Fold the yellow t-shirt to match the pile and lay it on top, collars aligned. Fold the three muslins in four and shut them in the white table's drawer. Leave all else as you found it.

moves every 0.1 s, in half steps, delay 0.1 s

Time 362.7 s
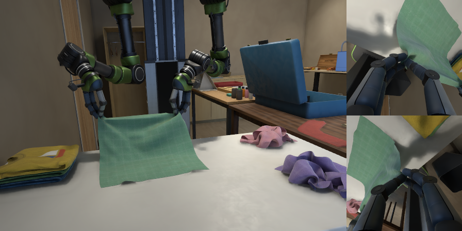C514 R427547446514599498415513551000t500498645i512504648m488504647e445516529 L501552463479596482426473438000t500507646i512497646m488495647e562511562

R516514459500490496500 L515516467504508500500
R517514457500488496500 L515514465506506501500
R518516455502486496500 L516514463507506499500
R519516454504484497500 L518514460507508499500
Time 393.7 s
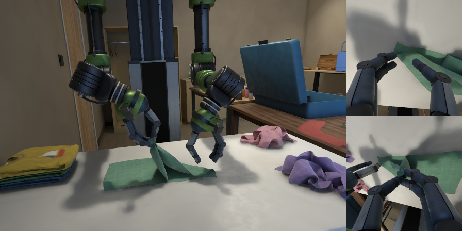C514 R479557397536593508408537490000t500494644i512504646m488498644e423516474 L521576403500600501403500474033t500525645i512476647m488476647e530517494

hold
hold
hold
hold
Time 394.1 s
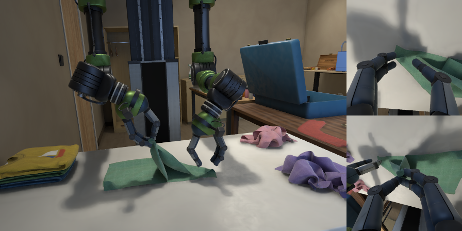C514 R479557397536593508408537490000t500494644i512504646m488498644e423516475 L521577402500600501403500474033t500525645i512476647m488476647e530517492

L497498501
hold
hold
hold
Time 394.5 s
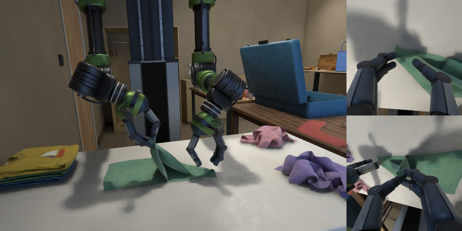C514 R479557397536593508408537490000t500494644i512504646m488498644e423516474 L521577402500600501403501474033t500525645i512476647m488476647e530517492

L499498502
R500498504500502500500
R495488513500508500500
R493476523499514502500
R491470531498518504500
R490468533498520504500
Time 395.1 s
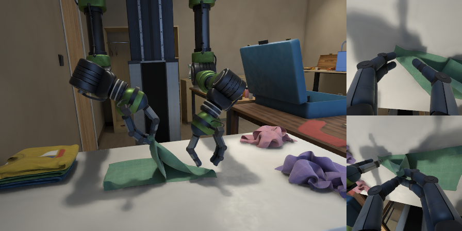C514 R478555399536593506407536495000t500494644i512504646m488498644e422517477 L521577402500600501403500474033t500525645i512476647m488476647e530517492

R490468533498520504500
R490468533500520504500
R490468533500520504500
R492470529500518504500
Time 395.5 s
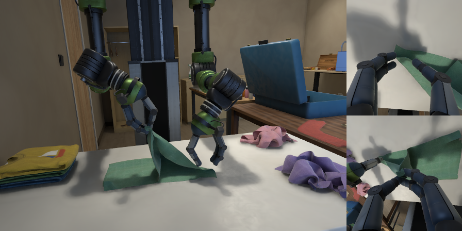C514 R477549405534594501406534506000t500494644i512504646m488498644e420517487 L521577402500600501403500474033t500525645i512476647m488476647e530517492

R494480521499512502500
hold
hold
hold
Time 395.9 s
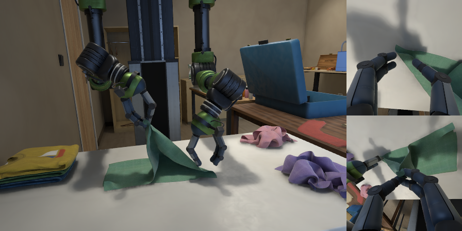C514 R476546408533595498406533513000t500494644i512504646m488498644e418517492 L521577402500600501403500474033t500525645i512476647m488476647e530517492

hold
hold
hold
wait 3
R505498516503504504500
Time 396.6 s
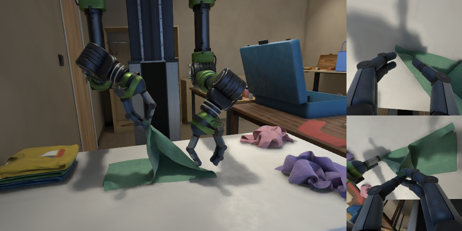C514 R476546408533594498406533512000t500494644i512504646m488498644e418517492 L521577402500600501403501474033t500525645i512476647m488476647e530517492

R512498533504506505500
R517498549506510505500
R521498556507510504500
R522498558509512505500
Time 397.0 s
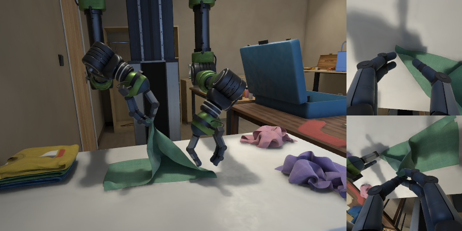C514 R478546413530595500406530517000t500495644i512504646m488498644e417517495 L521577402500600501403501474033t500525645i512476647m488476647e530517492

R525498557511512505500
R528498559511512505500
R532498561511512505500
R533500564509512505500
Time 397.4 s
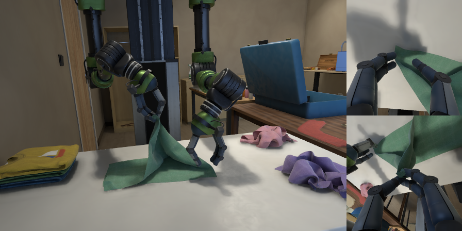C514 R482546424527596504407525526000t500495643i512504646m488498644e413516501 L521577402500600501403501474033t500525645i512476647m488476647e530517492

R533500562505510503500
R534504560504508502500
R535504558502508501500
R535508554503508499500
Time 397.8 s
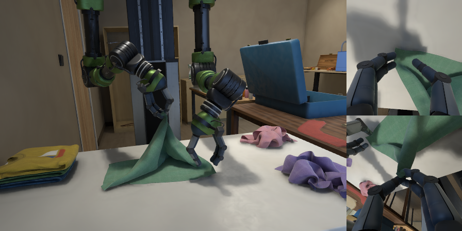C514 R489547435525597506408522533000t500495643i512504646m488498644e408515504 L521577402500600501403501474033t500525645i512476647m488476647e530517492

R534508551503506499500
R533508546503506499500
R529506540
R520504526500504500500
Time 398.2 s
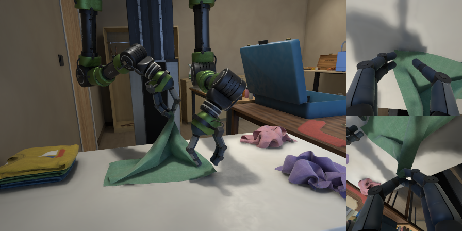C514 R495548443525597506409521537000t500495643i512504646m488498644e402514503 L521577402500600501403501474033t500525645i512476647m488476647e530517492

hold
R502500505
hold
hold
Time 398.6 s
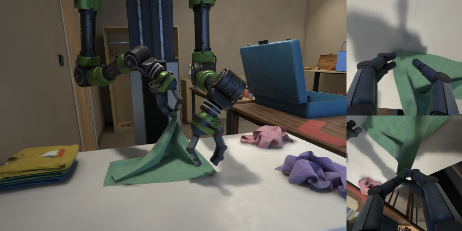C514 R497549445525597506410521538000t500495643i512504646m488498644e401514502 L521577402500600501403501474033t500525645i512476647m488476647e530517492

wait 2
L500508509499502502500
L498516517497504501500
L499524520497506501500
L498526517498506499500
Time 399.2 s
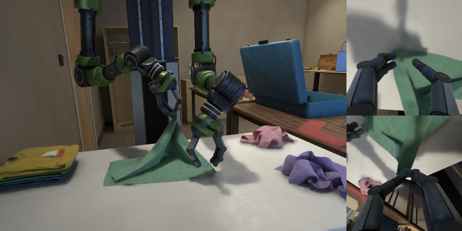C514 R496549445525597506410521538000t500495643i512504646m488498644e401514502 L521579403500600500403500476033t500525645i512476647m488476647e530517493

L499530511500504500500
L499528506
L498520504
hold
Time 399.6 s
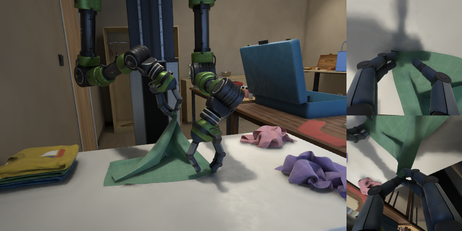C514 R496549445525597506410521538000t500495643i512504646m488498644e401514502 L521584405500600500402500478033t500525645i512476647m488476647e530517494

hold
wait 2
L501500503
L502504501
L500506500
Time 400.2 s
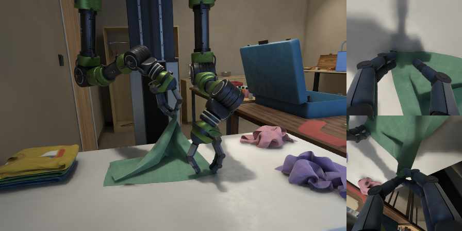C514 R496549445525597506410521538000t500495643i512504646m488498644e401514502 L520585405500600500402500478033t500525645i512476647m488476647e530517494

L500506500
L499504502
L499504502
L499504502
hold
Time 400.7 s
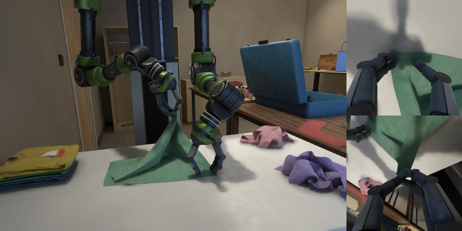C514 R496549446525597506410521538000t500495643i512504646m488498644e401514502 L521586405500600500403500478033t500525645i512476647m488476647e530517494

Li500501500m500501500
L499504502
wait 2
Lt500495500i500505500m500505500
L495504502
L493504501t500495500
L491504500t500495500i500504500m500504500
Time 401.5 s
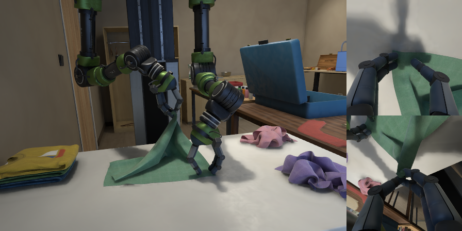C514 R496549446525597506410521538000t500495643i512504646m488498644e401514502 L520586405500600500402500478025t500521645i512480646m488480646e530517494

L491504500t500495500i500504500m500504500
L493504501t500495500i500504500
L495504502t500495500i500504500m500504500
Lt500496500i500504500
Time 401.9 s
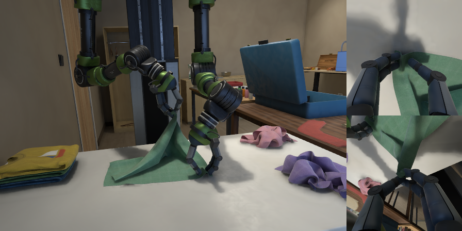C514 R496549446525597506410521538000t500495643i512504646m488498644e401514502 L519586405500600500402500478015t500516645i512484646m488484646e530517494

L499504502t500495500m500503500
Lt500495500i500504501m500504501
Lt500495500
Lt500495500i500504500m500504500
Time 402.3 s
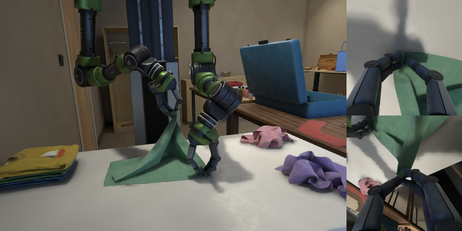C514 R496549446525597506410521538000t500495643i512504646m488498644e401514502 L518586404500600500402500478006t500511645i512488646m488488646e530517494

Lt500495500i500505500m500504500
Lt500495500m500504500
Lt500494500i500505500m500505500
L501504503t500494500i500505500m500505500
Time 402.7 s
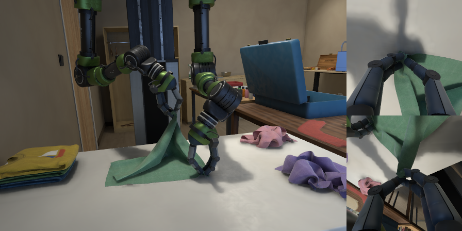C514 R496549446525597506410521538000t500495643i512504646m488498644e401514502 L518586404500600500402500478000t500508646i512492647m488490647e530517494

Lt500498499i500506500m500506500
Li500507499m500507499
Lt500491496i500505497m500506497
Lt500481491i500511494m500512494
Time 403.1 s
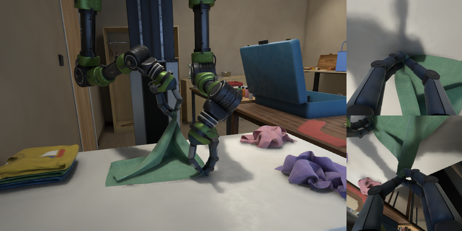C514 R497549446525597506410521538000t500495643i512504646m488498644e401514502 L519586405500600500402500478000t500509647i512495648m488493648e530517494

Lt500473485i500517490m500518490
Lt500472484i500519490m500520490
Lt500473484m500520490
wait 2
L501482503500494500500
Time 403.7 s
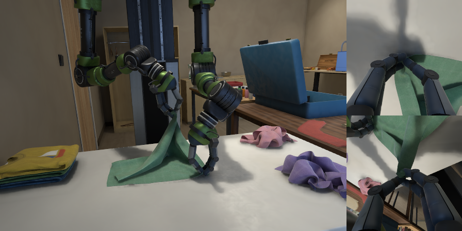C514 R496549446525597506410521538000t500495643i512504646m488498644e401514502 L518586404500600500402500478000t500506646i512496646m488493647e530517494

L500464504500488500500
L500450504500482500500
L498446504500480500500
L498444504500480500500
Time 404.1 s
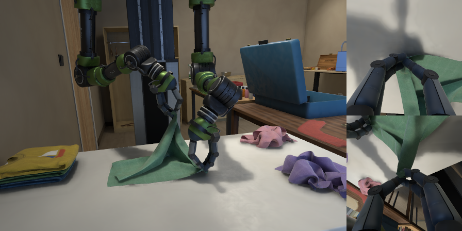C514 R497549445525597506410521538000t500495643i512504646m488498644e401514502 L518581405500600500404500472000t500505646i512496646m488493647e530517496

L498446504501482498500
L498464504
L499482502
hold
